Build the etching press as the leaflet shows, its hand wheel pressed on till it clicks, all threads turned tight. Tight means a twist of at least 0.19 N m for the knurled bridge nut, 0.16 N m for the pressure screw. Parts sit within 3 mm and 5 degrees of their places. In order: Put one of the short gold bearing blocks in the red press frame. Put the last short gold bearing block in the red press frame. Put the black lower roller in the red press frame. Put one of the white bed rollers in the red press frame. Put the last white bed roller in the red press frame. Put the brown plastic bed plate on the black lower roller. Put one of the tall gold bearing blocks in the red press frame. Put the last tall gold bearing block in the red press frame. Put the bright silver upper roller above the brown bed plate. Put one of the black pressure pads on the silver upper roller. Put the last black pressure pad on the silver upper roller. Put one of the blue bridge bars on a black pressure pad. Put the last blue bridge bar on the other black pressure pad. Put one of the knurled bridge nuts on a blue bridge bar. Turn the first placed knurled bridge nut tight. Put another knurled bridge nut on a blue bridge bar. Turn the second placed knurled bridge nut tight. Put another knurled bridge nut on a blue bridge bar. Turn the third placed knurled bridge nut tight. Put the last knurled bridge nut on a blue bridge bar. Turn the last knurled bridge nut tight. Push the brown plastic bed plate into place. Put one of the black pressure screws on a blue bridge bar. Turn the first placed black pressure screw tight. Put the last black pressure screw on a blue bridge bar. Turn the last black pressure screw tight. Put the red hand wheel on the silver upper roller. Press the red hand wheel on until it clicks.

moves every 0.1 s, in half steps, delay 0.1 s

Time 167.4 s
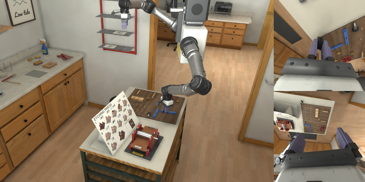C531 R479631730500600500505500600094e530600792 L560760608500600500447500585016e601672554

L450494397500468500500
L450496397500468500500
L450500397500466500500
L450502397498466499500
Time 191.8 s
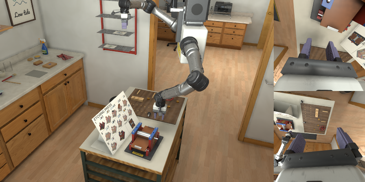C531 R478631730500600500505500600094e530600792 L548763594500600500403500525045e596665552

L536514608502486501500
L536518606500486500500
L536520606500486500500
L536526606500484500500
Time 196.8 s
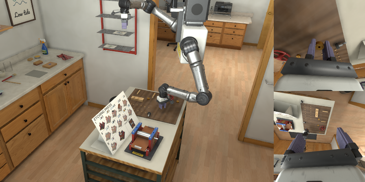C531 R479631731500600500505500600094e530600792 L558781652500600500414500448024e630730612

L440470413498470499500e468500478
L442470413498470499500e464502481
L442470413500468500500e462502482
L442470413500468500500e460502481
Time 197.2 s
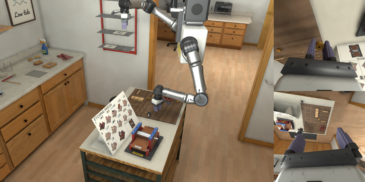C531 R479631730500600500505500600094e530600792 L546775633500600500428500430024e624730608

L441468411500470500500e454502481
L440470413498470499500e451500483
L442470413497468501500e447500481
L442468413499468502500e445496480
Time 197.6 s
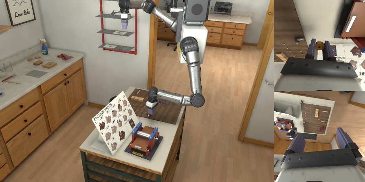C531 R479631730500600500505500600094e530600792 L533768614500600500446500416024e614730604

L442470411500470500500e442494479
L441470411500470500500e435492479
L442474413498470499500e435490479
L448484424500472500500e443488482
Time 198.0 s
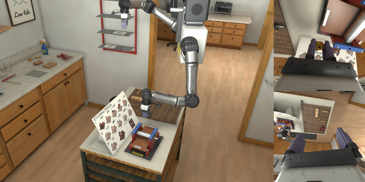C531 R478631731500600500505500600094e530600792 L521762595500600500467500406024e601729600

L456500438500478500500
L475514463497486501500
L492522487
L502518501
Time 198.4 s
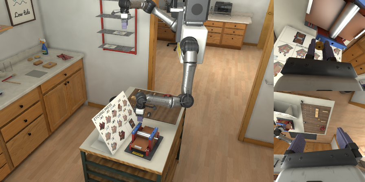C531 R478631730500600500505500600094e530600792 L512761582500600500483500401024e591727597

hold
hold
hold
L501504503503502499500
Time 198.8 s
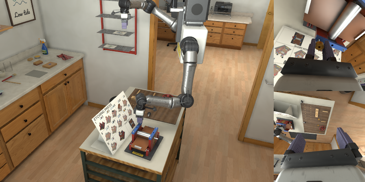C531 R479631730500600500505500600094e530600792 L512763582500600499484499401024e592728598

L502508505
L502510505
L501510503
L500510500
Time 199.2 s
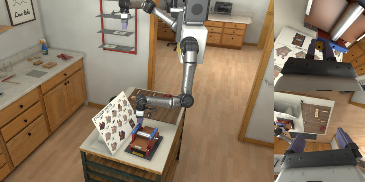C531 R479631730500600500505500600094e530600792 L512765583500600501483501402024e592728598

L501510498
L500508500
hold
hold
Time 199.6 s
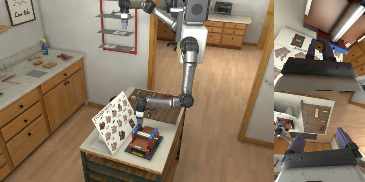C531 R479631730500600500505500600094e530600792 L512766583500600500483500402024e592728598

L500502500500546500500
L500502500500592500500
L500502500500614500500e509458433
L500502500498614499500
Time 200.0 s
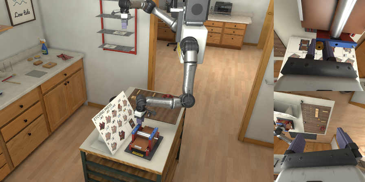C531 R479631730500600500505500600094e530600792 L512766583500600500444500417024e593725594

L500502500498614499500
L499502502498612499500
L499502502498612499500
L499502502500614500500
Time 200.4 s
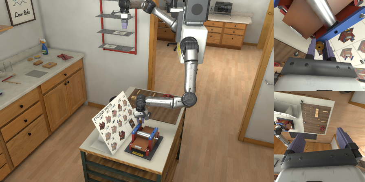C531 R478631730500600500505500600094e530600792 L512766582500600500401500486024e594716581

L499502502500614500500
L501502503498612499500
L501502503498612499500
L501502503498612499500
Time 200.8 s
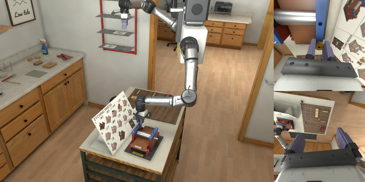C531 R478631730500600500505500600094e530600792 L512767582500600500423500564024e592707573

L501502503500612500500
L501502503500612500500
L501502503497612501500
L501502503497612501500
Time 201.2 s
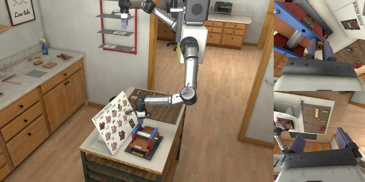C531 R478631730500600500505500600094e530600792 L512767583500600500494500600024e589699567

L501502503498612499500
L501502503498614499500
L501502503497612501500
L501502503497612501500
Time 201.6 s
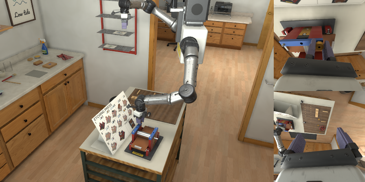C531 R478631730500600500505500600094e530600792 L512767583500600500570500572023e587693564

L501502503497614501500
L501502503497614501500
L501502503499612502500
L501502503500612500500
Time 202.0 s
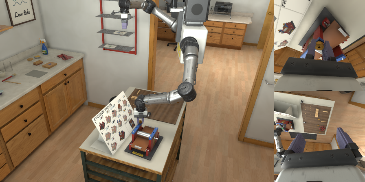C531 R478631730500600500505500600094e530600792 L512767583500600500600500497023e584688562

L501502503499612502500
L501502503499612502500
L501502503499612502500
L499502502500612500500
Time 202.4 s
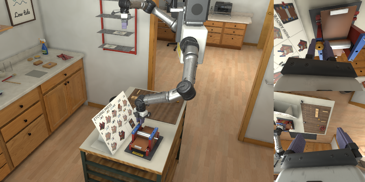C531 R478631730500600500505500600094e530600792 L512767583500600501566501425023e583685560

L499502502500614500500
L499504502499606502510
L499504504499566502507
L501502504500526500500
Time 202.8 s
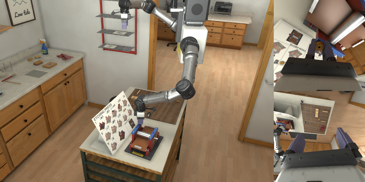C531 R478631730500600500505500600094e530600792 L513767583500600501495501400025e581683560

hold
L499498497
hold
hold
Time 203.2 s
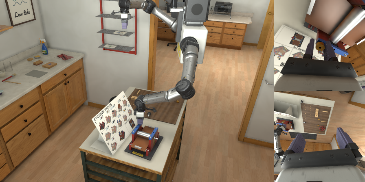C531 R479631731500600500505500600094e530600792 L513767583500600501490501401030e581683560

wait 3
L500500500500456500500
L500500500500412500500
L500500500501394498500
L500500500501394498500
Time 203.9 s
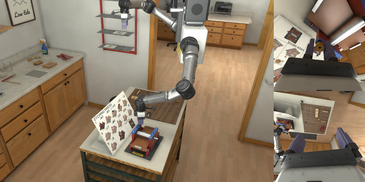C531 R479631730500600500505500600094e530600792 L512767583500600501521501402030e581683560

L500500500501394498500
L500500500501392498500
L501500498499392497500
L500500500498394499500
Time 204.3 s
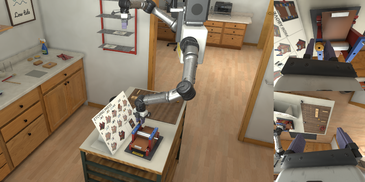C531 R479631730500600500505500600094e530600792 L512767583501600501584500446030e582686561

L500500500500394500500
L500500500501394498500e512520508
L501500498501394498500
L500500500501394498500
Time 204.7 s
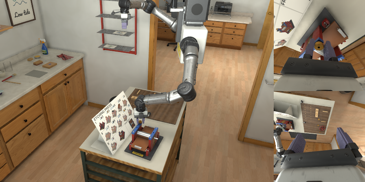C531 R479631730500600500505500600094e530600792 L512767583501600501598499521030e584689562

L500500500500392500500
L500500500500392500500
L499500502501394498500
L498500499501394498500
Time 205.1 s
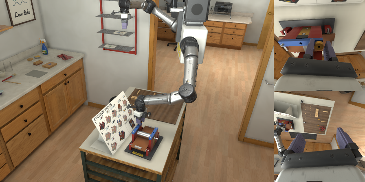C531 R479631730500600500505500600094e530600792 L513767583500600501554499584030e587693564

L500500500501392498500
L503500499501394498500
L500500500500394500500
L498500499500394500500
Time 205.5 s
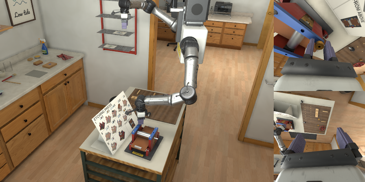C531 R479631730500600500505500600094e530600792 L513767583501600502479498598030e589698566

L499500502501394498500
L500500500501392498500
L501500498501394498500
L501500498500394500500
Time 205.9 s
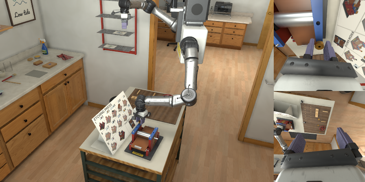C531 R478631730500600500505500600094e530600792 L512767583500600502416499554030e592704571

L498500499498392499500
L500502500499392497500
L500500500501394498500
L500500500500400500500
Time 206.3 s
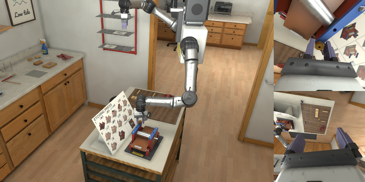C531 R479631731500600500505500600094e530600792 L512767583500600501402500479030e593713578

L500500500500438500500
L500500500500476500500
hold
L500500500500500500470
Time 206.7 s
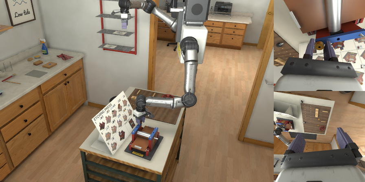C531 R479631730500600500505500600094e530600792 L512767583500600501423501436030e594718584

hold
L500500500
hold
hold
hold
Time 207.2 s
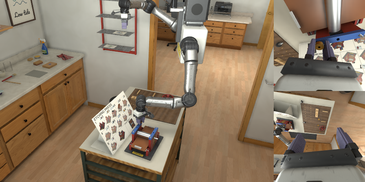C531 R479631730500600500505500600094e530600792 L512767583500600501423501436024e594718584

L500500500500508500500
L500500500500544500500
L500500500499584502500
L499500502499604502500
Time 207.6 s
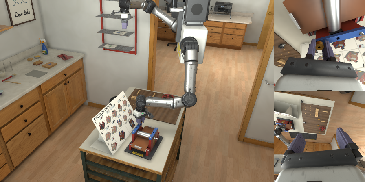C531 R479631730500600500505500600094e530600792 L512767583500600501416501446023e594717583

L499502502499606502500
L501502503499606502500
L501502503499606502500
L501502503499608502500
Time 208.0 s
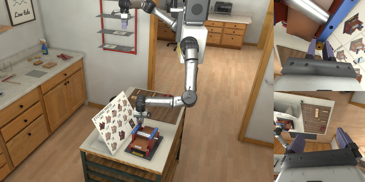C531 R478631730500600500505500600094e530600792 L512767582500600501402500520024e593709574

L501502503499608502500
L501502503499608502500
L503502503499606502500
L504502501499606502500
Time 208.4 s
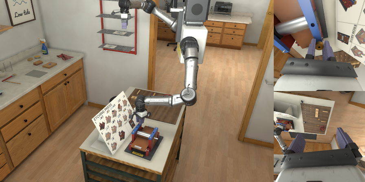C531 R478631730500600500505500600094e530600792 L512767582500600501445499584023e590701569

L504502501500608500500
L504502501500608500500
L504502501500608500500
L504502501500608500500
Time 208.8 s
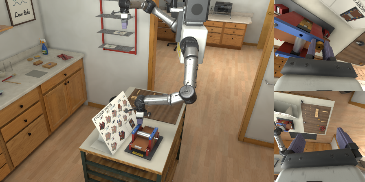C531 R478631730500600500505500600094e530600792 L512767583500600501520499598023e587695565

L503502499499606502500
L503502499499606502500
L503502499499608502500
L503502499499606502500
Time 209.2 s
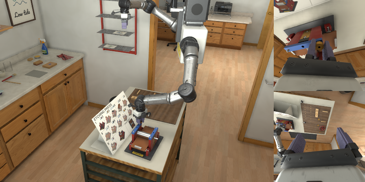C531 R478631731500600500505500600094e530600792 L512767583501600501584499555023e585690563

L503502499499608502500
L501502498497606501500
L501502498499606502500
L501502498499608502500
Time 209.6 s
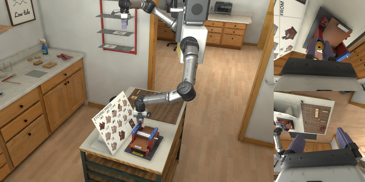C531 R478631730500600500505500600094e530600792 L512767583501600501598499480023e583687561

L501502498499608504500
L500502500499608504500
L500502500499608502500
L498502499499606502500
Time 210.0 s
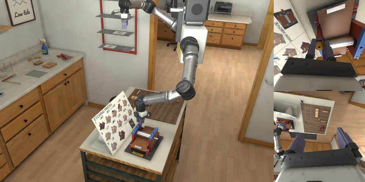C531 R478631730500600500505500600094e530600792 L512767583501600500555500416023e582684560

L498502499499600502510
L498502499499564502507
hold
hold
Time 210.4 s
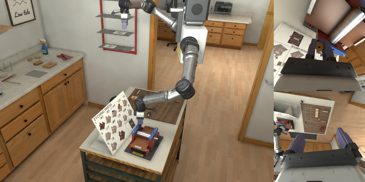C531 R478631730500600500505500600094e530600792 L513767582501600500492500400023e580682560

L499500502
hold
hold
hold
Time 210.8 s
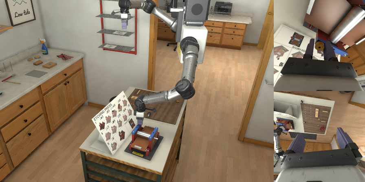C531 R479631730500600500505500600094e530600792 L512767583500600500491500400030e581682560

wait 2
L500500500500458500500
L500500500502414501500
L500500500502394501500
L500500500501394498500
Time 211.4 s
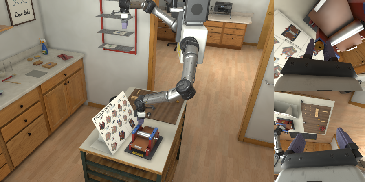C531 R479631730500600500505500600094e530600792 L512767583500600501530501405030e581683560

L500500500501394498500
L500500500500394500500
L501500498500394500500
L498500499500392500500
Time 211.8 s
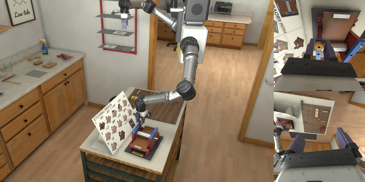C531 R479631730500600500505500600094e530600792 L512767583500600500589500454030e583685561

L500500500500392500500
L499500502501394498500
L500500500501394498500e511524510
L500500500500394500500
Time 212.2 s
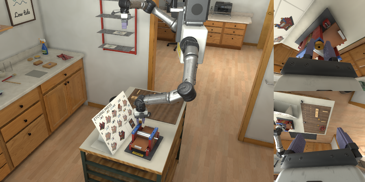C531 R479631730500600500505500600094e530600792 L512767583500600500595500530030e584688562

L502502501500392500500
L500500500500392500500
L500500500500392500500
L500502500500394500500
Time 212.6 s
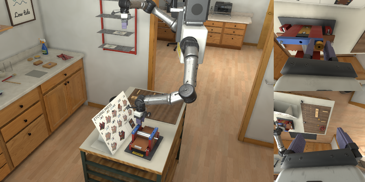C531 R478631730500600500505500600094e530600792 L512767583500600500546500589030e587693564

L500500500500394500500
L500500500501394498500
L500500500502394501500
L500500500500392500500
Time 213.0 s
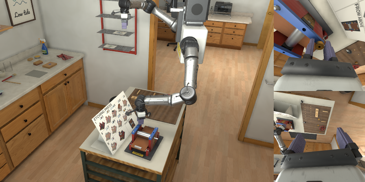C531 R479631730500600500505500600094e530600792 L512767583501600500470500595030e589698567

L503500499500392500500
L498500499500394500500
L500502500500394500500
L500500500500394500500
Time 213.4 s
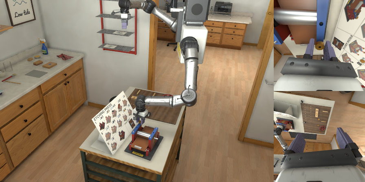C531 R479631730500600500505500600094e530600792 L512767582501600500411501546030e592705571

L500500500500394500500
L500500500500394500500
L499502502500392500500
L500502500500400500500
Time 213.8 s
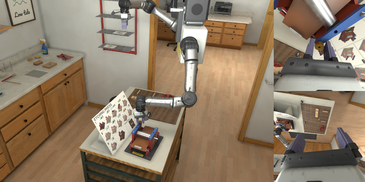C531 R478631730500600500505500600094e530600792 L512767583500600500405500470030e593714579

L500500500500438500500
L500500500500476500500e501504504
hold
L501500498500502500470
